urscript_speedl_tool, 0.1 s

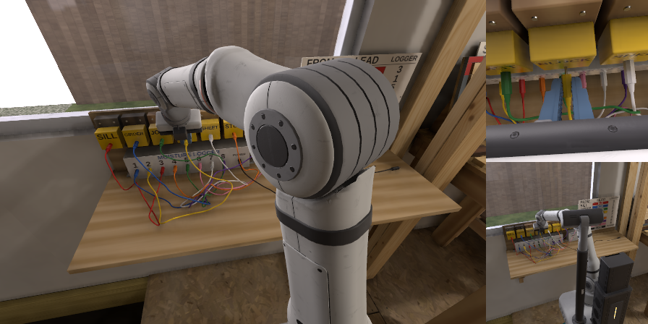R -176 351 565, -8 87 49, 99 0 16, 11. Base. Head -9 38. Camera 512, 0 61 79, 100 0 0

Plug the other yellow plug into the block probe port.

speedl(in_tool([0.036, 0.000, 0.024, 0.00, 0.00, 0.00]), a=5)
rq_move(255)
set_base([0.000, 0.000, 0.00])
set_head([0.00, 0.00])
